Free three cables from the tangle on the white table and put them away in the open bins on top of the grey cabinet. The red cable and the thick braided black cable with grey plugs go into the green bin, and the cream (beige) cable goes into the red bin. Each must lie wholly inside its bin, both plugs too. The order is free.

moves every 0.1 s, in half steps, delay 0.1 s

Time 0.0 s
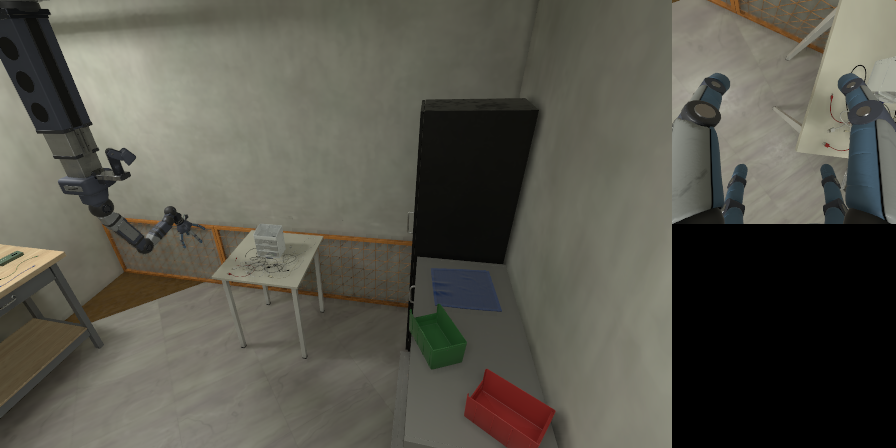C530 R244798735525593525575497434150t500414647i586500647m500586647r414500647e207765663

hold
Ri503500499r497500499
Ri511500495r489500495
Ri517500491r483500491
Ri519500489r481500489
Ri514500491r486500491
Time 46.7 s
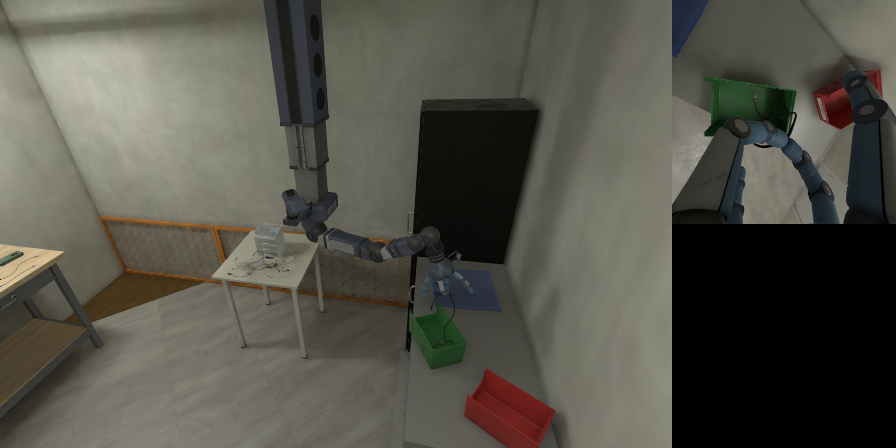C530 R598737508529593479462491408000t500494633i590500645m500507633r411500645e535717553

hold
hold
hold
hold
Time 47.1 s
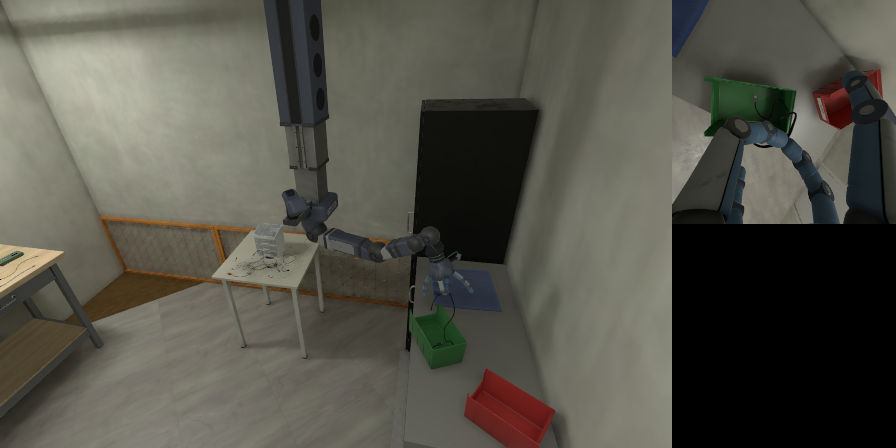C530 R598738508529593479462491408000t500494633i590500645m500507633r411500645e535717553

hold
hold
hold
hold
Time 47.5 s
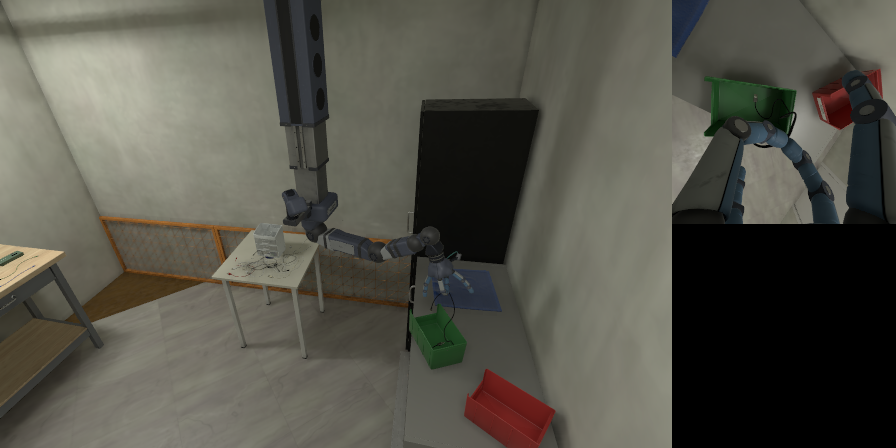C530 R598738508529593479462491408000t500494633i590500645m500507633r411500645e535717553

hold
hold
hold
hold
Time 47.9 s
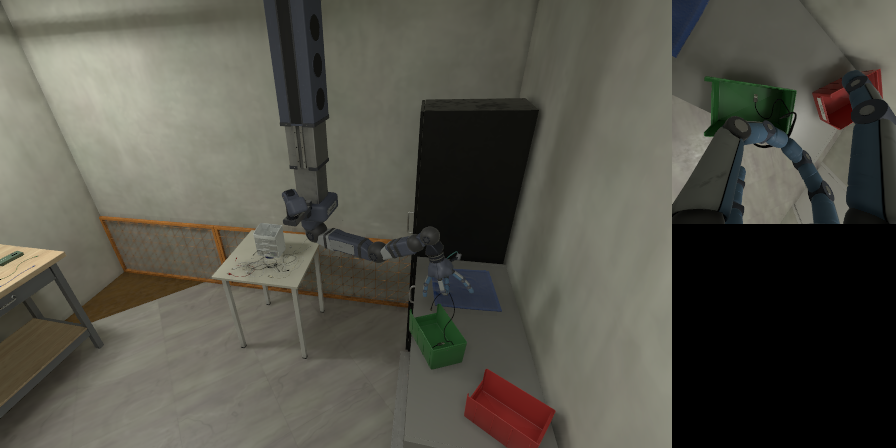C530 R598738508529593479462491408000t500494633i590500645m500507633r411500645e535717553

hold
R497512500501508496500
R496528502502518491500
R493550502502528483500
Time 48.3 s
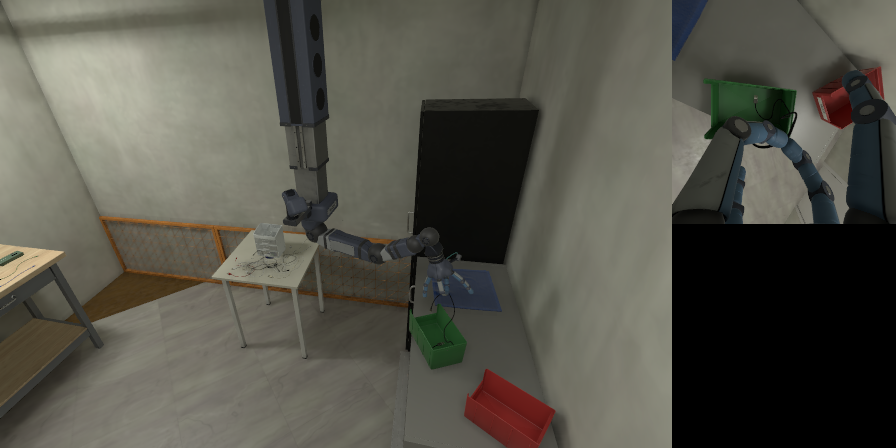C530 R598739508531593478458493410000t500494633i590500645m500507633r411500645e535719553

R490564502501534474500
R486566504504534477500
R490560505508532483500
R496566504512528492500
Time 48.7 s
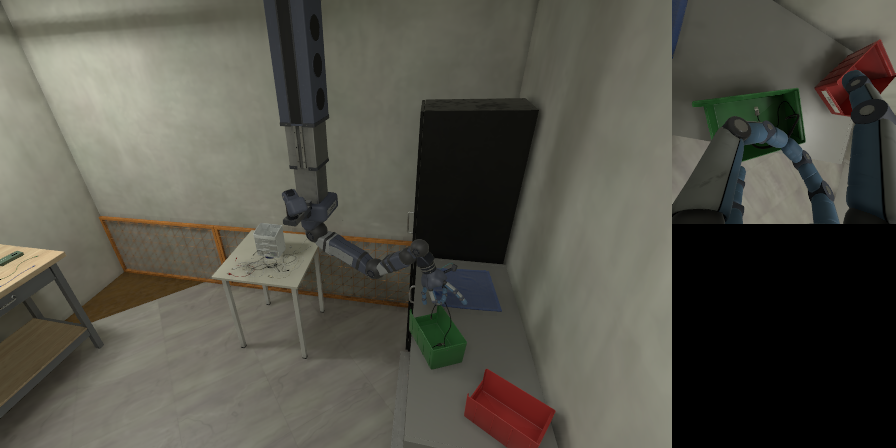C530 R596752509539588472437504422000t500494633i590500645m500507633r411500645e532741554

R497578506516522501500
R499580507513514506500
R502578510509506508500
R502572510506500508500
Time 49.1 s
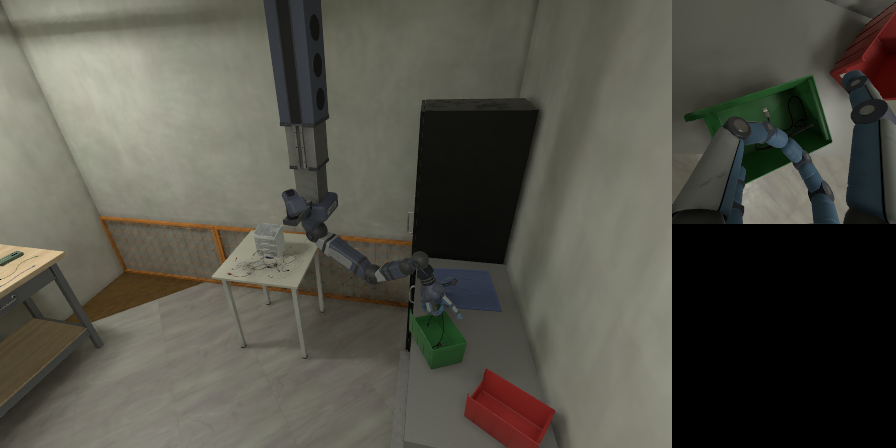C530 R595769510534591475426510433000t500494633i590500645m500507633r411500645e530750557

R500566506
R500560503501500501500
R499560501
R500558500
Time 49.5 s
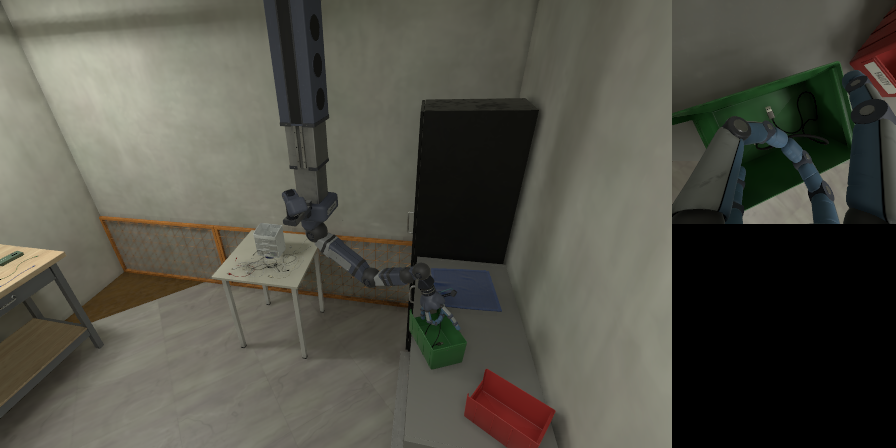C530 R596783511532592478426509433000t500494633i590500645m500507633r411500645e528757559

R500558500
R500558500
R500556500
R500546500
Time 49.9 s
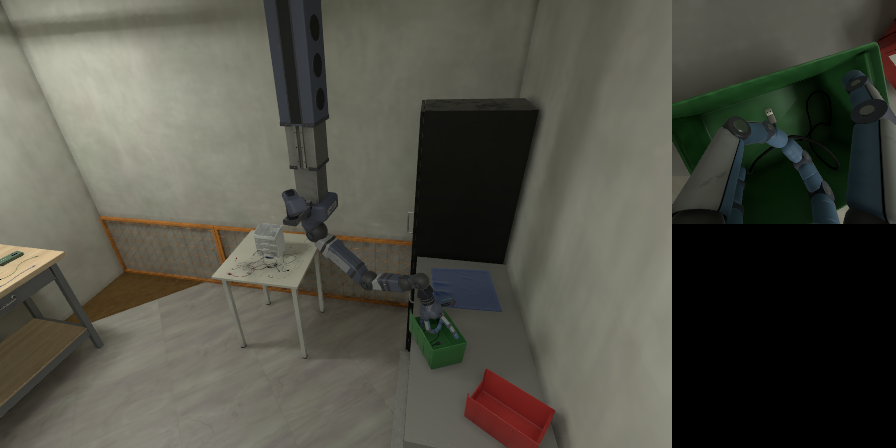C530 R596796511532592478426509433000t500494633i590500645m500507633r411500645e525762561

R500534500
R500518500
hold
hold
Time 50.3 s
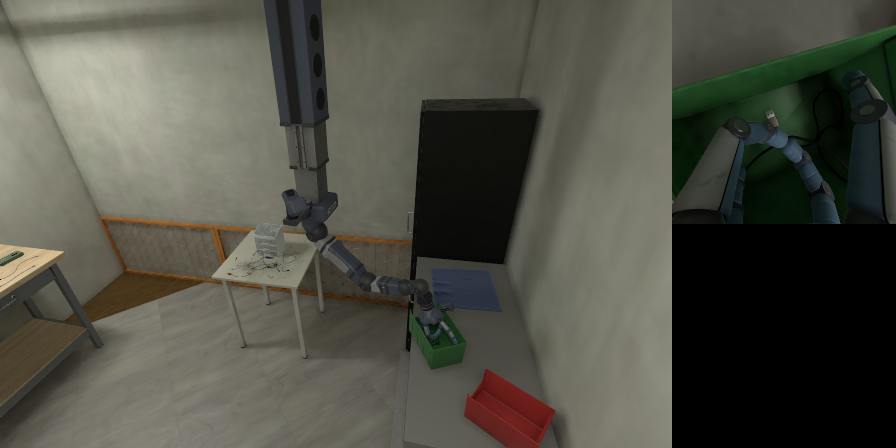C530 R596802511532592478426509433000t500494633i590500645m500507633r411500645e524765562

R500500500
hold
hold
hold
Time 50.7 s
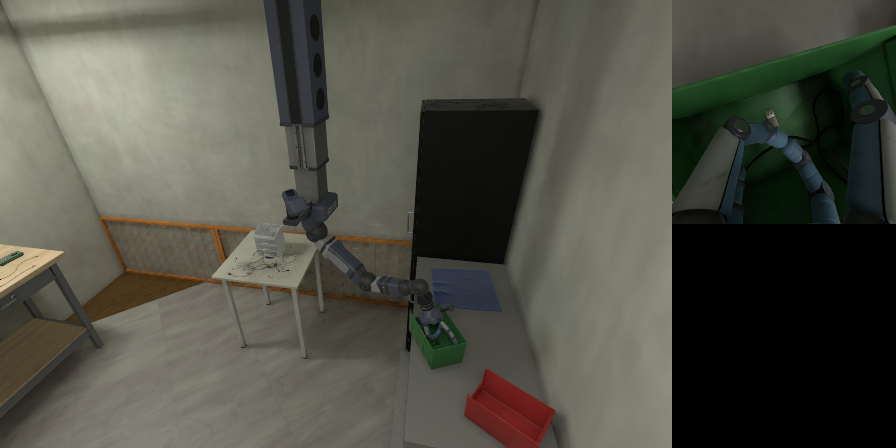C530 R596802511532592478426509433000t500494633i590500645m500507633r411500645e524765562

Rt500513489i501500500m500480483r499500499
Rt500505493i509500496m500489489r491500495
Rt500493498i514500492m500504497r483500490
Rt500487500i520500487m500512500r478500486
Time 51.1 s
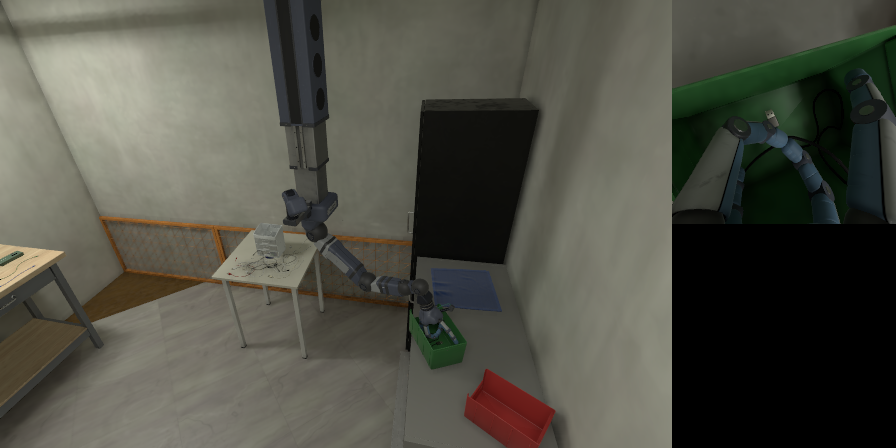C530 R596802511532592478426509433000t500493632i594500643m500507632r407500643e524765562

Rt500486501i518500487m500514501
Rt500491502r489500492
Rm500505501
Rt500501500
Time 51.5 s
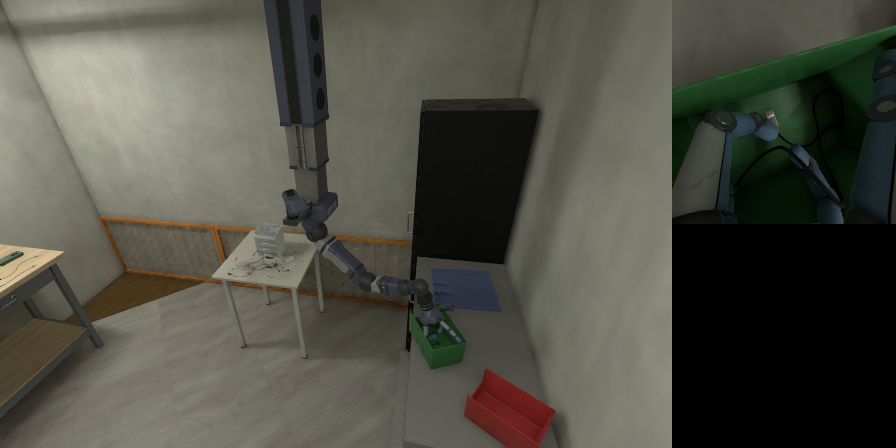C530 R596802511532592478426509433023t500480633i613500630m500519632r387500630e524765562

R500496500t500501500
R500484500
R500468500
R501450499
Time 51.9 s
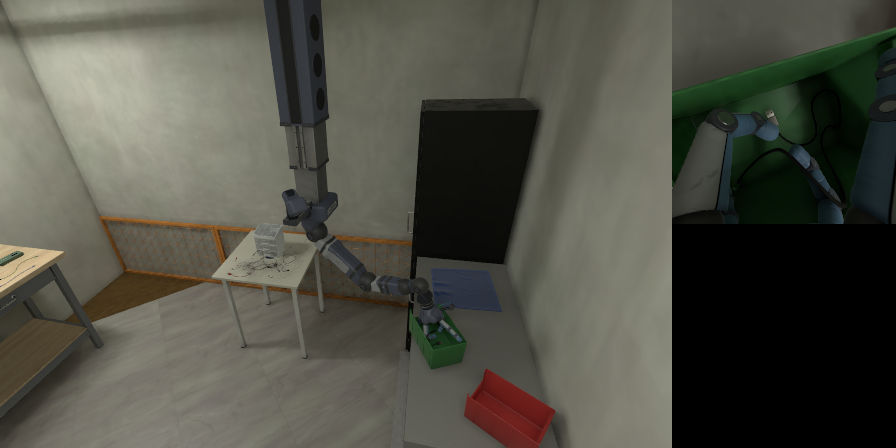C530 R596800511532592478426509433023t500481633i614500629m500520632r385500629e524765561

R500434500
R500422500
R500418500
R500418500500498500500
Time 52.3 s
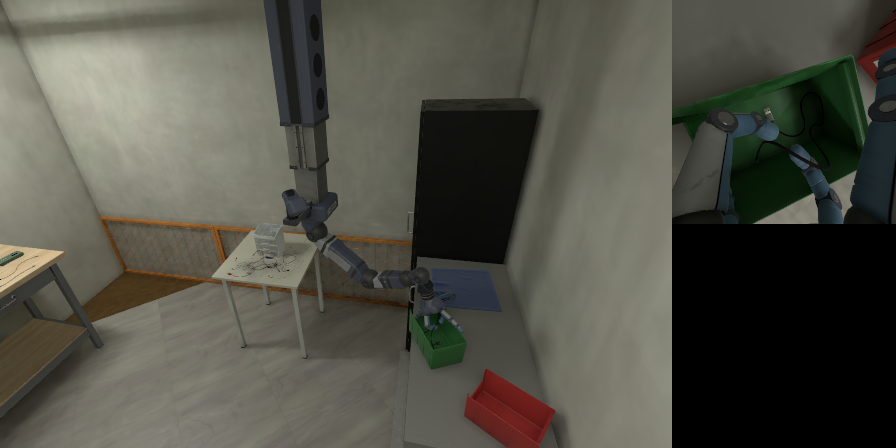C530 R596785511532592478426509433023t500481633i614500629m500520632r385500629e527760560

R500420500496490502500
R500424500487476502500
R500432500479462500500
R497448500473454500500
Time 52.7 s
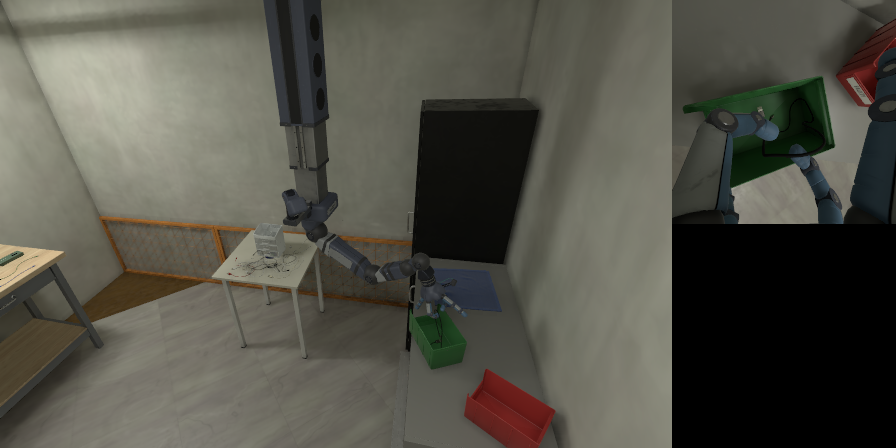C530 R596768511535591476435504424023t500481633i614500629m500520632r385500629e530751557

R497458500470452503500
R499464501469452505500
R500466500473456506500
R500474500479464508500
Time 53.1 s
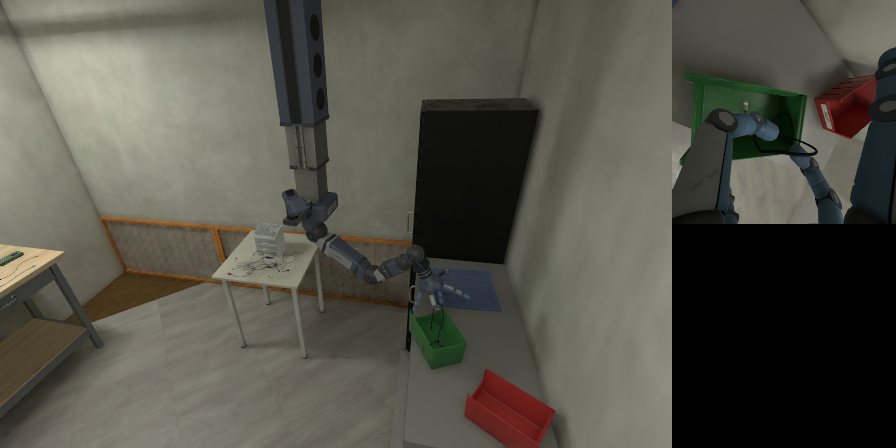C530 R596758511543585470467484407023t500481633i614500629m500520632r385500629e530752557

R500480500488476508500
R500492500495488506500
hold
R500500500
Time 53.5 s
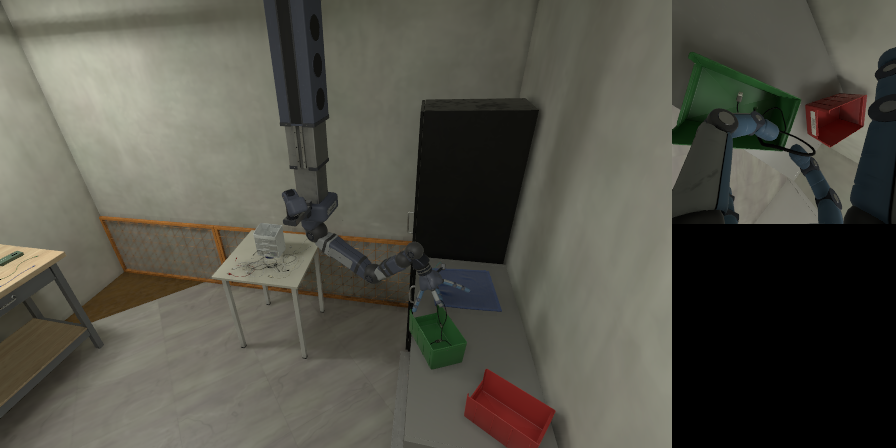C530 R596755511543585470482475405023t500481633i614500629m500520632r385500629e530750557

hold
hold
hold
hold
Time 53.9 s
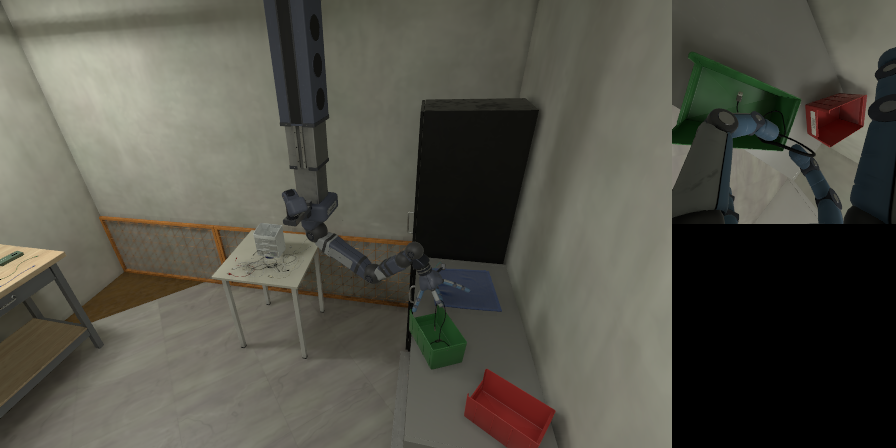C530 R595755511543585470482475405023t500481633i614500629m500520632r385500629e530750557

hold
hold
hold
hold
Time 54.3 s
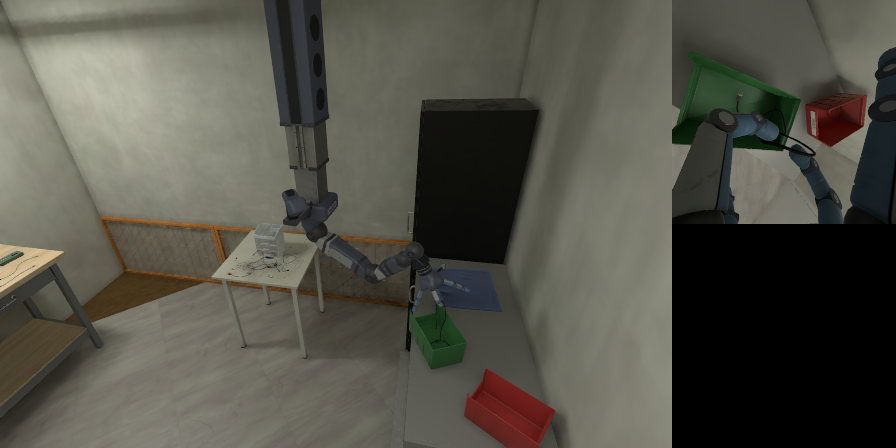C530 R595755511543585470482475405023t500481633i614500629m500520632r385500629e530750557

hold
hold
hold
hold
